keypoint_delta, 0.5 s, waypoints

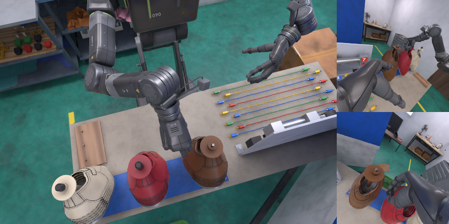R 31 612 156, 9 99 6, 26 3 -96, 14, tips 15 32 124, 24 61 125, 6 60 125, -10 42 56, -22 42 51. L 269 615 437, -85 53 -3, 1 7 100, 96, tips 16 12 123, 21 -102 125, 3 -106 126, -13 -107 122, -27 -102 104. Base. Camera 993, -2 92 38, 100 2 0

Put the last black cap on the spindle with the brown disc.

R599457491480503473476501499t501512497i499494498m500494498r499499501l501499501 L500500501500500499501499499t500499500i500497499m500500500r500501500l499497498 B500500500
